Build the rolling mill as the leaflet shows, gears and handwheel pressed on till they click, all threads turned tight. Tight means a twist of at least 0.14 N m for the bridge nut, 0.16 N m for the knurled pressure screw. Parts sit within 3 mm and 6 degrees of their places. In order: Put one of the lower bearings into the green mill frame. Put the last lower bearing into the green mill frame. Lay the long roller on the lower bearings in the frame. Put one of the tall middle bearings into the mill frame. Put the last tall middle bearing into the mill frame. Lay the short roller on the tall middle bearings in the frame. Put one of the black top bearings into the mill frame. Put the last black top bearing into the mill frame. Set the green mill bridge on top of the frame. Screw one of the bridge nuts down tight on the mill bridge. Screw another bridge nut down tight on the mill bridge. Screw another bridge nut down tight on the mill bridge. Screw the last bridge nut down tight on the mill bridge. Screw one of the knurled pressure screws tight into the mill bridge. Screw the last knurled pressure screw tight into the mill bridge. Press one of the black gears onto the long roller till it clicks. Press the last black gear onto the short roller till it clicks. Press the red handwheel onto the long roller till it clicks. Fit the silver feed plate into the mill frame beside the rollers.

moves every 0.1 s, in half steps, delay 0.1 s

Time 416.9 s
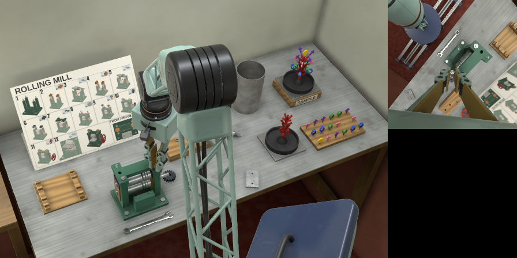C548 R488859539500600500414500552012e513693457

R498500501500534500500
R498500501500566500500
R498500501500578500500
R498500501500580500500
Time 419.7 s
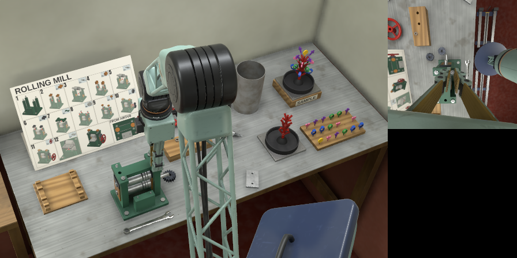C548 R488859539500600500522500402012e513693458

R500500503502580499500
R500500503500580500500
R501500502501578502500
R501500502501554502500
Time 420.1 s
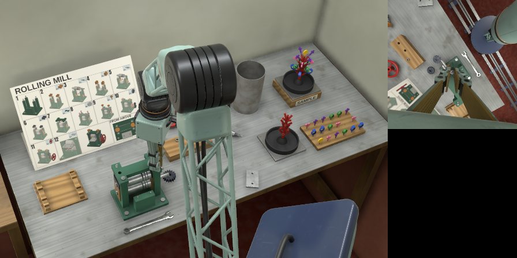C548 R488859539500600500463500407012e513693458

hold
hold
R500498503500504500510
hold
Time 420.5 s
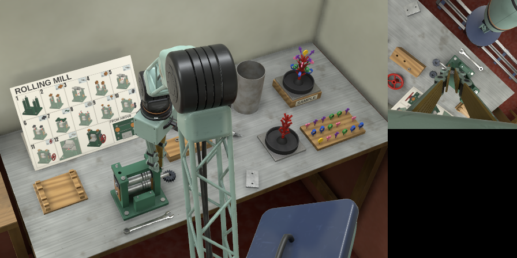C548 R488859539500600500450500414012e513693457

hold
hold
hold
R501480502500498500500
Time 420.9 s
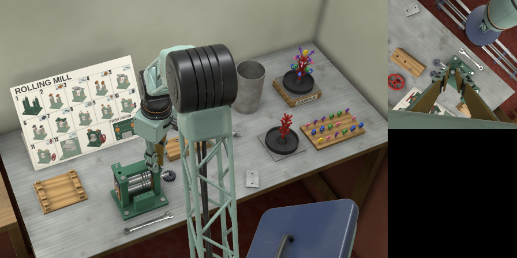C548 R488859539499600500448500414022e513693457

R502456506500492500500
R507456517500474500500
R510478532499454498500
R513498547499440498500
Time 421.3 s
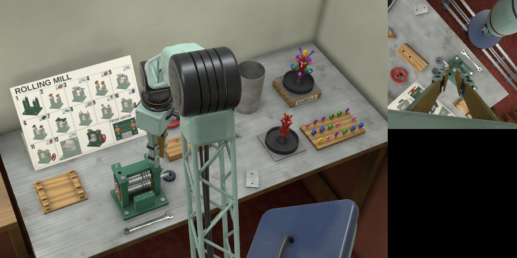C548 R489852542499600500461500408022e515691454

R515512553500430500500
R517524556500426500500
R515532556502426499500
R516538555503426500500
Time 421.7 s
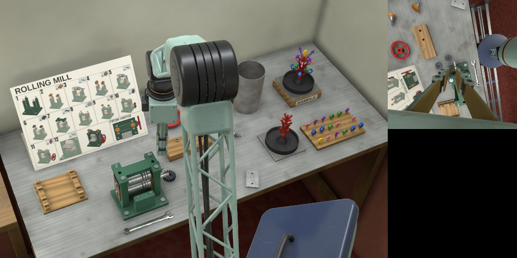C548 R492855553500600499513499401022e515695464

R516542555503426500500
R516542557504426499500
R516542557504426499500
R518540553503426500500
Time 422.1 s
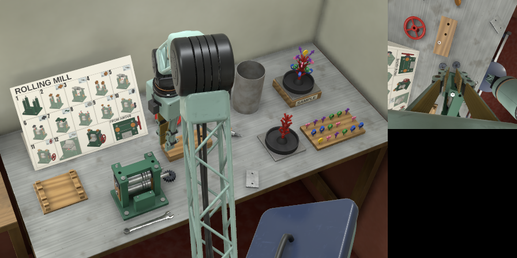C548 R496864565500600499564499424022e514701477

R516542555503424500500
R515542556504426499500
R516542555504426499500
R516540555504426499500
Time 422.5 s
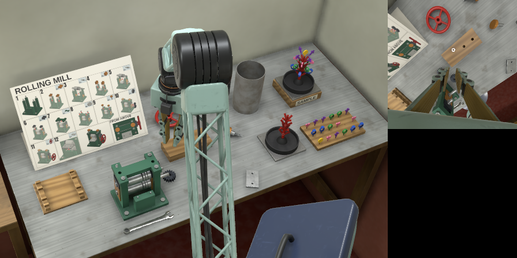C548 R499873578500600499596500471022e515709490

R516540555503426500500
R515538553503432500500
R515536548504438499500
R510526535504452499500
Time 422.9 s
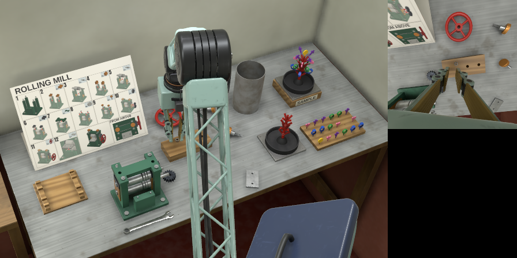C548 R503881589499600498597501524022e516718502

R506518523504470499500
R504508512503484500500
hold
R500500500502500499500
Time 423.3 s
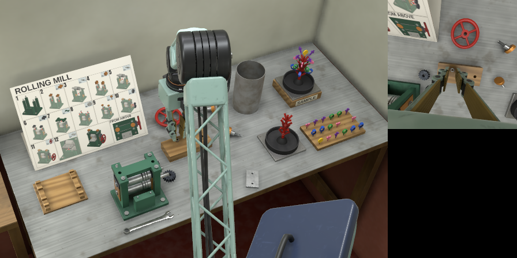C548 R504885594499600499590501544022e516722507

R499498498
hold
R500500500
R500512500
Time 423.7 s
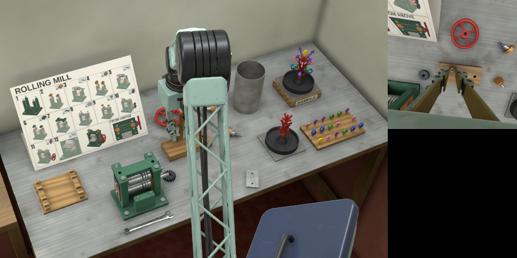C548 R504885594500600500590500544022e516721506

R500526500500502500500
R500530503
R500524503
R500514500
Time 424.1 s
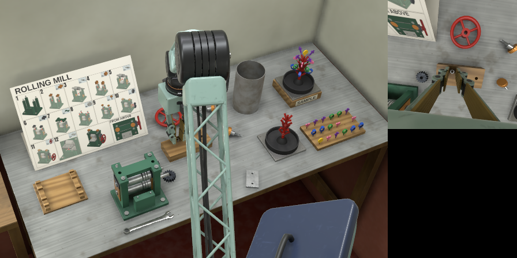C548 R504890594500600500590500543022e516724509

hold
hold
R500502500500500500490
R500502500500500500490
R500502500500500500478
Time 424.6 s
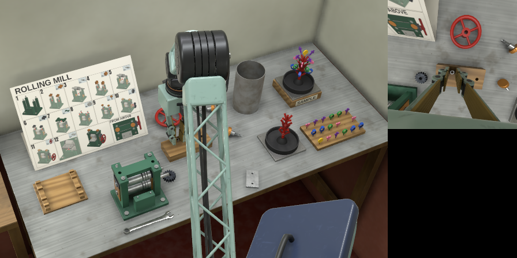C548 R504891594500600500590500543021e516724509

hold
hold
hold
hold
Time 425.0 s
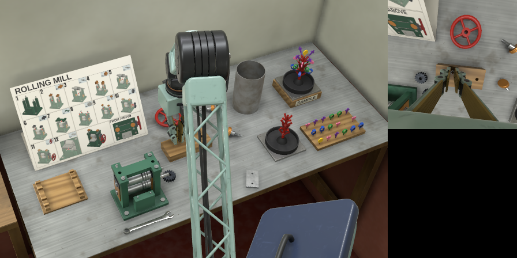C548 R504891594500600500590500543012e516724509

hold
R495476493500494500500
R488450486500484500500
R474440467500462500500
R461450454500442500500
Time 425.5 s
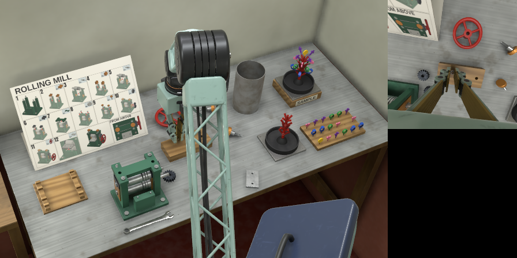C548 R503885592500600501588500548012e515721506

R453452447499432498500
R453454443497430500500
R451456441496428501500
R451456441496428501500
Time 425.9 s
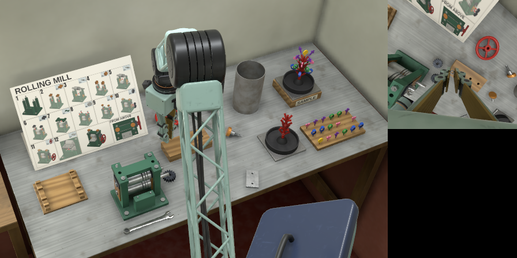C548 R493875581501600502555498584012e511712493

R451454444496428501500
R451456444496428501500
R453454443498428501500
R451456441498428501500
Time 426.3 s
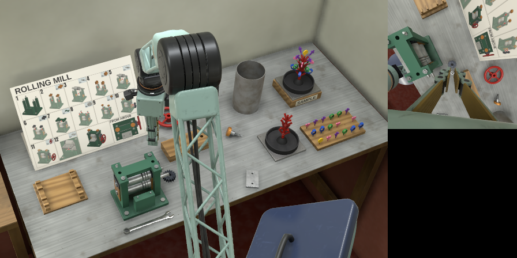C548 R483865569501600501502499600012e507705481

R451458441496426501500
R451464444496428501500
R451470444496428501500
R451476444498428501500
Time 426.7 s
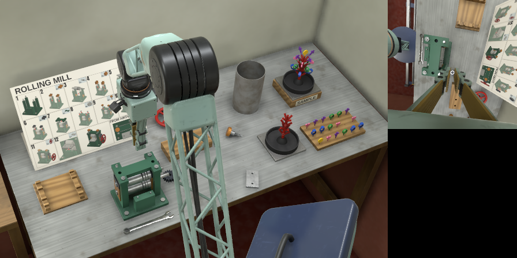C548 R472856556501600501449499586012e505698468

R451484444496428501500
R454486445496432501500
R461498454497442502500
R469510463497454502500
